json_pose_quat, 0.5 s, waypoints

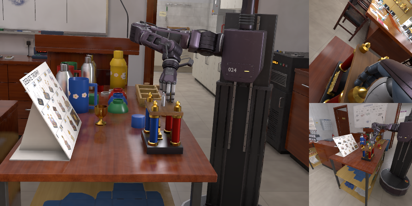R 426 -208 927, -1 -1 -100, 97 24 -1, 26, tips 9 19 104, 20 58 105, 4 57 104, -8 34 48, -18 35 43. Base. Camera 1763 228 1245, -91 -34 -23, -36 93 5
{"arm": {"position": [0.426, -0.208, 0.927], "rotation": [0.003, -0.616, -0.788, 0.007], "gripper": 0.026, "thumb": [0.009, 0.019, 0.104], "index": [0.020, 0.058, 0.105], "middle": [0.004, 0.057, 0.104], "ring": [-0.008, 0.034, 0.048], "little": [-0.018, 0.035, 0.043]}, "base": [0.000, 0.000, 0.000]}

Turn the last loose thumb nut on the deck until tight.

{"arm": {"position": [0.427, -0.207, 0.928], "rotation": [0.001, -0.198, -0.980, 0.003], "gripper": 0.028, "thumb": [0.013, 0.020, 0.104], "index": [0.020, 0.059, 0.105], "middle": [0.005, 0.058, 0.105], "ring": [-0.008, 0.034, 0.054], "little": [-0.018, 0.033, 0.048]}}
